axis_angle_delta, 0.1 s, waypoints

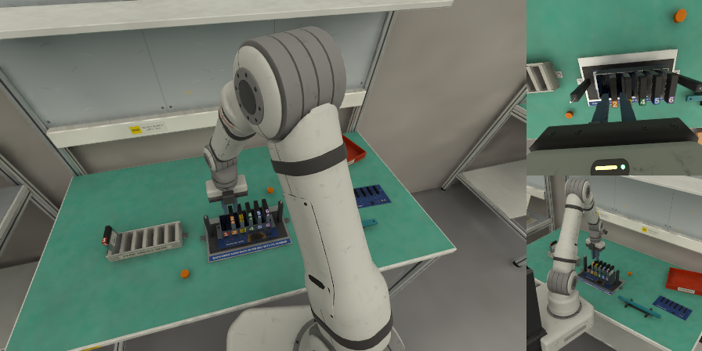R 459 226 144, 0 -1 -100, 19 -98 0, 19. Base. Camera 3 146 775, 68 -4 -73, -5 -100 0

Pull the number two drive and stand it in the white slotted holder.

position: 0.0 0.0 -0.9
